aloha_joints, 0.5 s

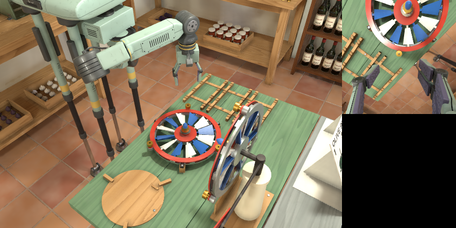R joints 69 113 -62 126 -55 97 117, 551 18 207, 0 0 -100, -79 -61 0, 80. Torso joints 617. Base. Camera 1052 -776 907, -44 58 -69, 82 56 -5
[1.199, 1.970, -1.089, 2.197, -0.969, 1.686, 2.048, 0.67, 0.617, 0.000, 0.000, 0.000]

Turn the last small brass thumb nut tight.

done
